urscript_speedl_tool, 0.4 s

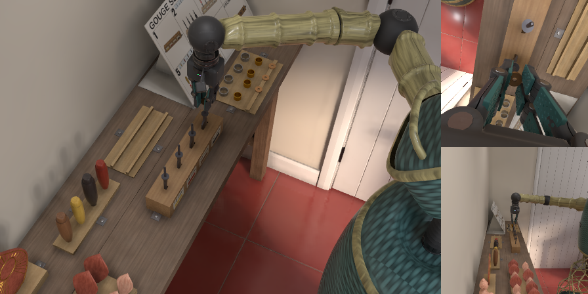R 1 1323 1101, 0 100 0, -90 0 43, 16. Base. Camera 1497, 3 81 58, 100 -3 0

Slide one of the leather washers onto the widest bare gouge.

speedl(in_tool([-0.001, 0.001, 0.022, 0.00, 0.00, 0.00]), a=5)
rq_move(235)
set_base([0.000, 0.000, 0.000])
